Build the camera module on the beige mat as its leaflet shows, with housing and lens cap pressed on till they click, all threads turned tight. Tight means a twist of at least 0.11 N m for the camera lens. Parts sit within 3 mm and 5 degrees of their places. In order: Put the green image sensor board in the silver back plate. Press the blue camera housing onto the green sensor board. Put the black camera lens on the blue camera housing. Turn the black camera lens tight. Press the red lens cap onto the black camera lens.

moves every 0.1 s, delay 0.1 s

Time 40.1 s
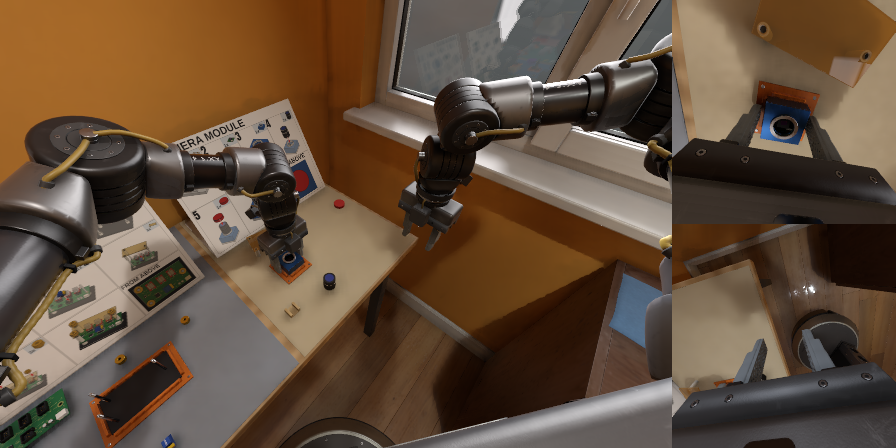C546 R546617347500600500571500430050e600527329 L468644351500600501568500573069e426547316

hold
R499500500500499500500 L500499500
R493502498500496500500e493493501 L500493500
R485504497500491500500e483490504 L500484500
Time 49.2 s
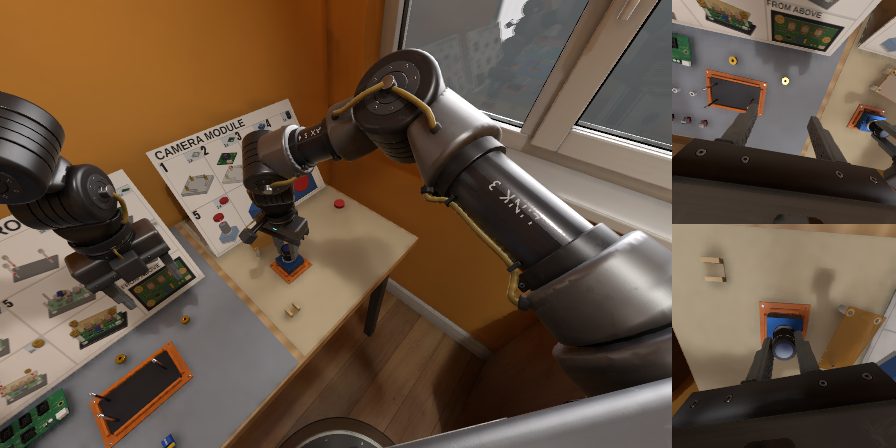C546 R469635351500600500411500546029e520535329 L418607310500600500568500573069e369517281

R500501500500558500500
R500501500500558500500
R500501500500559500500
R500501500500559500500
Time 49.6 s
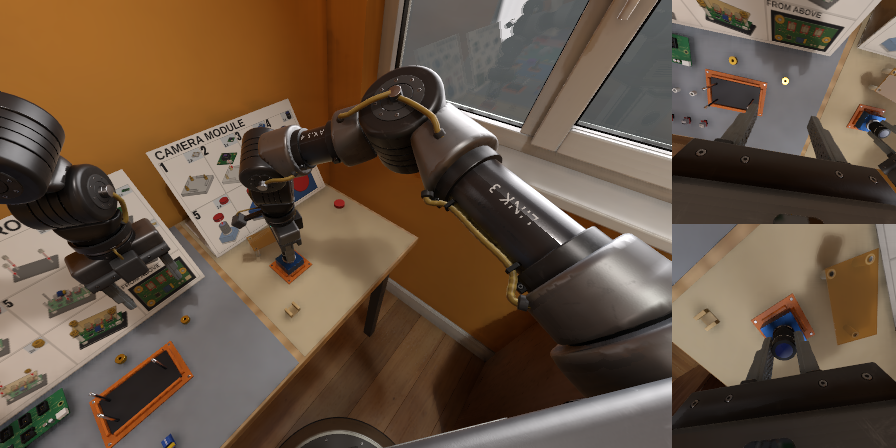C546 R469635351500600500472500596029e522541331 L418607310500600500568500573069e369517281

R500501500500559500500
R500501500500559500500e502509502
R500501500500559500500e501504501
R500502500500559500500e500500500
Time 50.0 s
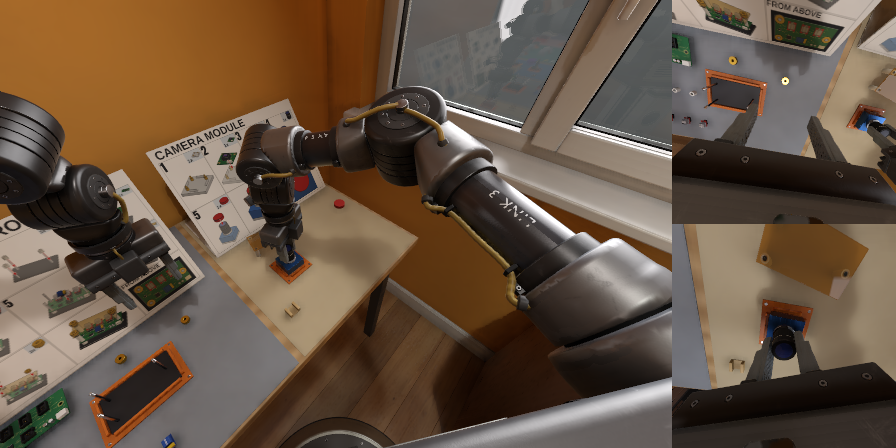C546 R469635351500600500552500585029e523545332 L418607310500600500568500573069e369518281

R500502500500558500500e500501500
R500501500500558500500e500501500
R501502500500558500500e500501500
R501502500500559500500e500501500
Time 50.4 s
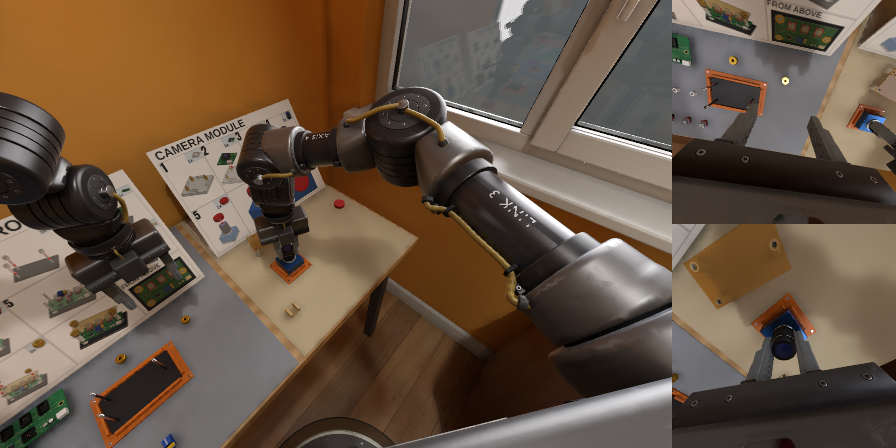C546 R469635351500600500598500518029e524545332 L418607310500600500568500573069e369518281

R500502500500558500500e500500500
R500502500500559500500e500500500
R500502500500558500500e500501500
R500502500499559500500e500500500
